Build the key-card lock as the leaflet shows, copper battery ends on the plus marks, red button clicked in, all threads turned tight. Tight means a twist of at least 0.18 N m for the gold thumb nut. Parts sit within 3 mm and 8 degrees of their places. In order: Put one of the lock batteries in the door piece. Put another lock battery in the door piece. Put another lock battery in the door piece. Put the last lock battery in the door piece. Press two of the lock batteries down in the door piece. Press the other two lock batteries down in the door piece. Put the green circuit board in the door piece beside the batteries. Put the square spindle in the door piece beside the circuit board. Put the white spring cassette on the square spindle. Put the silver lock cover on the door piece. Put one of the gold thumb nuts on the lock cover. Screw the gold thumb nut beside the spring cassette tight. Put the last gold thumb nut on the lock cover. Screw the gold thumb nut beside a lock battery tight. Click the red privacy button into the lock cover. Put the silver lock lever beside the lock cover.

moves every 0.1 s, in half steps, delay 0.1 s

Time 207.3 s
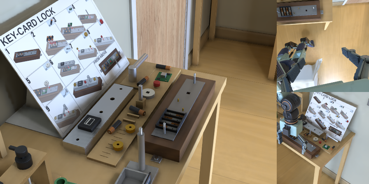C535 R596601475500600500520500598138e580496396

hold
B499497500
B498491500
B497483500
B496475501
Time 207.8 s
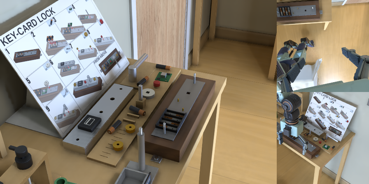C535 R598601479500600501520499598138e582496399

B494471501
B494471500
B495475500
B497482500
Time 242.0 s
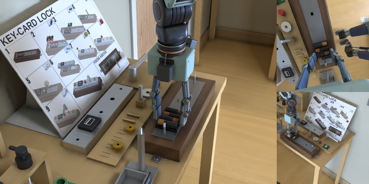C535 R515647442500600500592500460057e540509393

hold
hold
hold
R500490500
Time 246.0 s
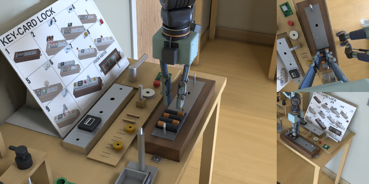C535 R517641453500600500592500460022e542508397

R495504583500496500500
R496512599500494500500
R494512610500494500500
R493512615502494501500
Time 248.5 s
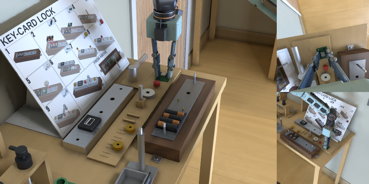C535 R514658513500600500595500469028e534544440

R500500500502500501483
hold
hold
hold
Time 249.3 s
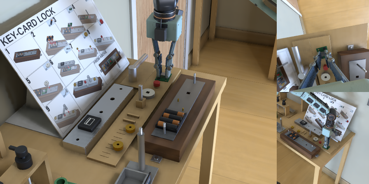C535 R514658513499600500595501469015e534543439

R501484498
R502466494
R505460478e496470473
R507464459498502499500e494460462
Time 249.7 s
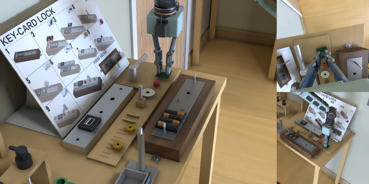C535 R514652510499600501595501469015e534539436

R511472435500504497500
R515476417500504497500
R519478402498506499500
R519476395498508499500
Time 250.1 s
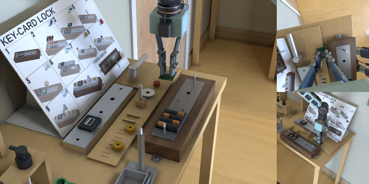C535 R517647493499600501594501466015e535526423

R519476390498508499500
R519476392498506499500
R517480404498504499500
R515486420498504499500
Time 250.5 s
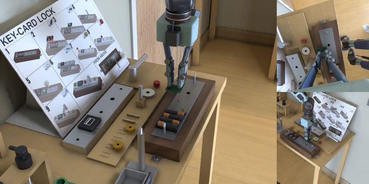C535 R521642470499600501592501462015e540512408

R510500442
R507516462
R502522484
R501518496
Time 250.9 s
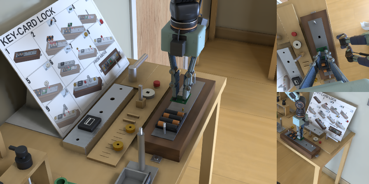C535 R523644461500600501592500461015e541510403

hold
R500502500
hold
hold
R500502500497502500500
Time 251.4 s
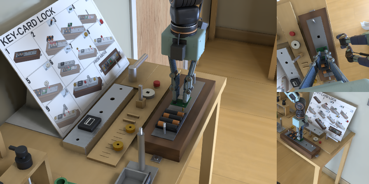C535 R523645461500600500592500460015e541511404

R500504500
R499510502499502502500
R500514500
R500518500
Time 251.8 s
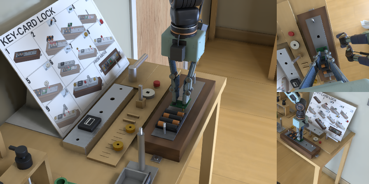C535 R523647461499600499591500459015e540512406

R500518500
hold
R500502500
hold
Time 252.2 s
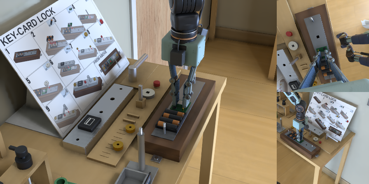C535 R523649461499600499591500459015e539513407

hold
R500502500500500500510
R500502500500500500507
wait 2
R499488502
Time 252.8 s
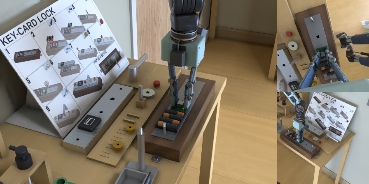C535 R523650461499600499591500459022e539513407

R497472500
R486460504
R469458514
R446460526
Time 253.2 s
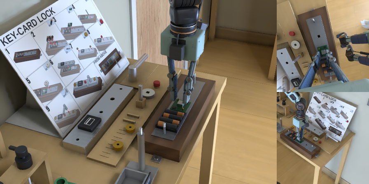C535 R521643462499600499591501459022e541511404

R426464536501498498500
R415468540
R417472537501498498500
R432484531
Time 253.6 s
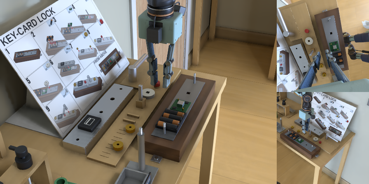C535 R505635470500600500592500460022e534516405

R454504520
R473518512
R489520507
R498514503e493508499
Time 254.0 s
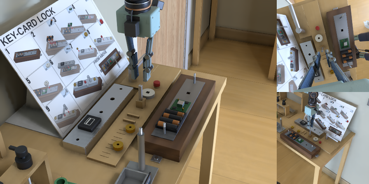C535 R496636473501600500592499460022e530521407

hold
hold
hold
hold
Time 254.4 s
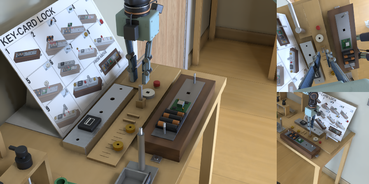C535 R496638474500600500592500460022e529522407

R500514500
R500526500
R500526500
R500520500
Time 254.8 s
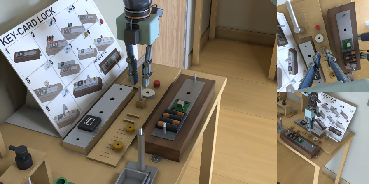C535 R496642474500600500592500460022e528524408

R501520498
R500520500
R500516500
R500512500
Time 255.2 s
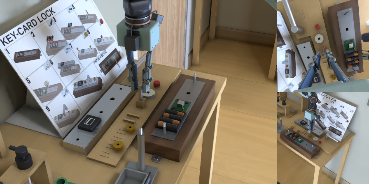C535 R496646474500600500592500460022e527525409

hold
R500502500
R500500500500500500478
hold
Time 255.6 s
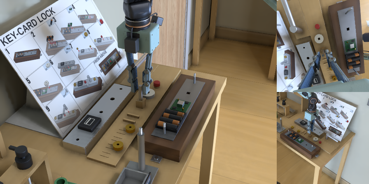C535 R496647474500600500592500460020e527526409

hold
hold
hold
hold
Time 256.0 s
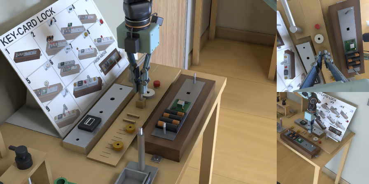C535 R496647474500600500592500460008e527526409

hold
hold
R500482500
R502464501
R507450501
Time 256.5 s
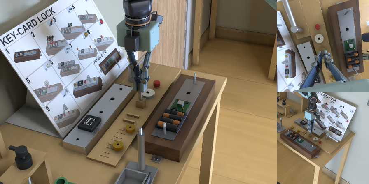C535 R496643474500600500592500460008e528524408

R517446501
R539460503
R562476506
R586484507
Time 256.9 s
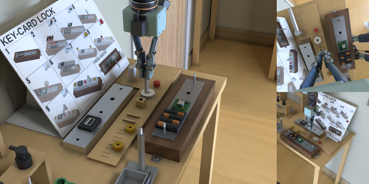C535 R504634474500600500592500460008e534517407

R599486510
R598488509
R583492507
R562506506
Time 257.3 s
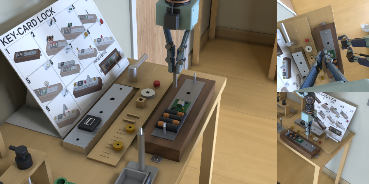C535 R524632476500600500592500460008e544510408

R540518504
R519522502
R506518499
R500510500
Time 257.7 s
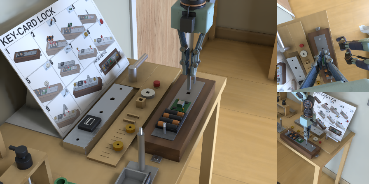C535 R530636477500600500592500460008e545510410

hold
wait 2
R500502500
R500506500500500503500
R500508500
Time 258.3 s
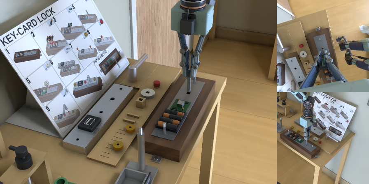C535 R530637477500600500592500460008e544510411

R499508502
R500508500
R500506500
R500504500
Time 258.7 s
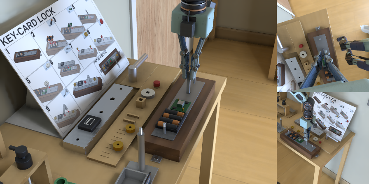C535 R530638477499600500592501460008e544511412

hold
hold
hold
R500514500
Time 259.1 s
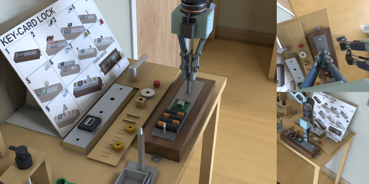C535 R530639477499600500592501460008e544511412

R500528500
R500528500e484516508
R500520500
hold
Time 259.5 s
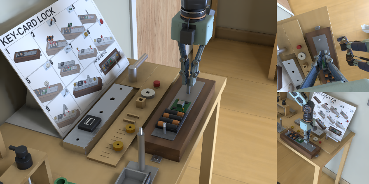C535 R530644477499600500592501460008e541514414

R500502500
R500502500
hold
R500502500500498500510
R500502500500498500509
hold
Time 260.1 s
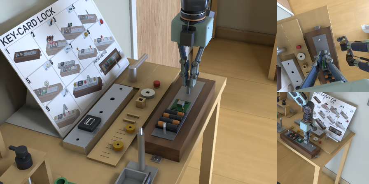C535 R530644477499600500592501461012e541514414

hold
R500496500
R500480500
R500462500500502500539
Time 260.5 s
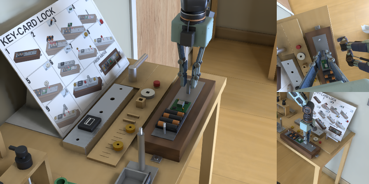C535 R530644477499600500592501461017e542513413

R493456502
R483460505
R462482513
R443508521
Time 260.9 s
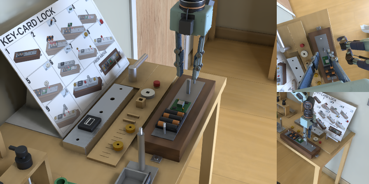C535 R527635478499600500592501460045e542512410

R420524531
R406530535
R412532530500500500500
R429536525
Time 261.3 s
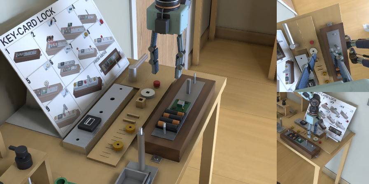C535 R509640484500600500592500460056e532523416

R455546518
R478554508502500501500
R493544502
R499526502
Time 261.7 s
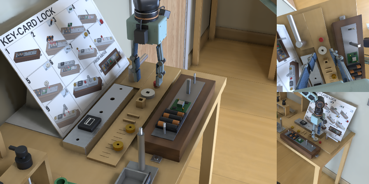C535 R501650487500600500592500460056e527532420

hold
R500502500
R500500500
hold
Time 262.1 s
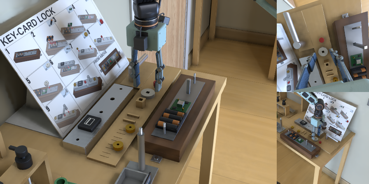C535 R501652487500600500592500460056e527532420

R500502500
R500516500
R501528498
R500530500
R500520500
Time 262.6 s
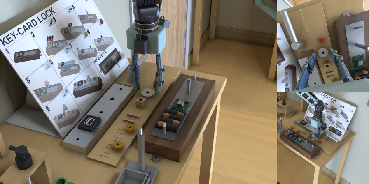C535 R501656487500600500592500460056e526535421

R500510500
hold
hold
R500500500500500500479
hold
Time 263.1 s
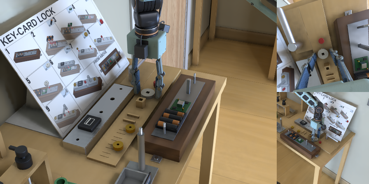C535 R501658487500600500592500460056e526535422

hold
hold
hold
hold
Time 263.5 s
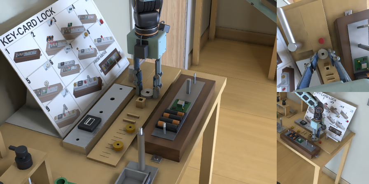C535 R501658487500600500592500460041e526535422

R500500500500500500493
R500500500500500500504
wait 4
R500484500
R503466500
R509446495
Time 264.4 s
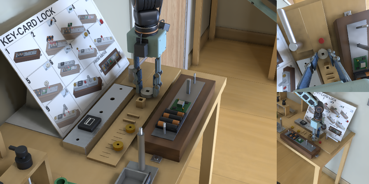C535 R501655487500600500592500460041e527533421

R519438492
R538442487
R556452481
R572454473
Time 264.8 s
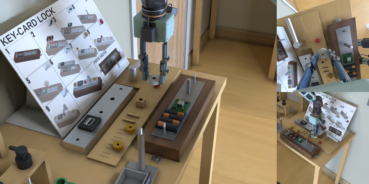C535 R509643484499600501592501460041e533523416

R585452470e543444468
R578456472
R564468477
R546488483
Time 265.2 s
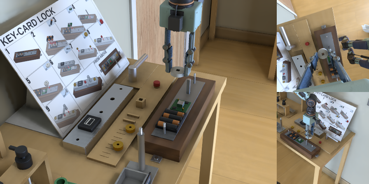C535 R526633478499600501592501460041e543511410

R530508488
R515516497
R506516499
hold
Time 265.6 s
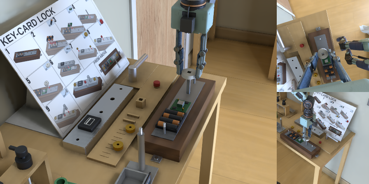C535 R530636477500600500592500460041e544511410

hold
hold
R500504500
R498508499
R500510500
